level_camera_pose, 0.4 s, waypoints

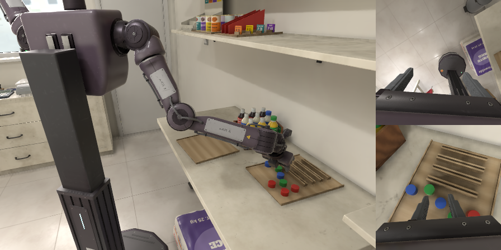R 370 586 815, 41 82 40, 70 0 -71, 42. L -567 140 1332, 0 100 0, 96 0 -27, 110. Base. Camera 647, -2 42 91, 100 4 0
R592647454541582540570500429042 L358535583500600500596500473110 B500500500

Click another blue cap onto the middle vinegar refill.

R592647452541582541571500429042
